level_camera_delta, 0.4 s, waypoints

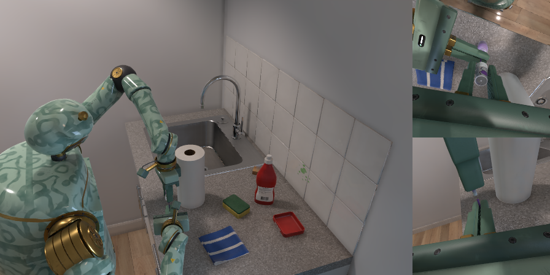R -129 808 859, -16 25 95, 99 0 17, 1. L -129 746 858, 0 100 -2, -41 2 91, 21. Base. Camera 909, 0 51 86, 100 0 0

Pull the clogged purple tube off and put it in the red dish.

R502499489500500500499 L500496500500500500480 B500500500
